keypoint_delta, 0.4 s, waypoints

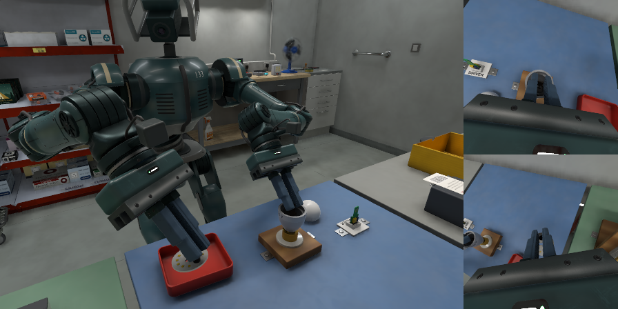R -48 241 270, 60 74 -31, -45 0 -89, 9. L 126 317 482, 36 70 -62, -86 -1 -51, 14. Base. Camera 431, 0 39 92, 100 0 0

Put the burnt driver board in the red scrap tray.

R500500500498500496502500504 L500488500505501503495501497
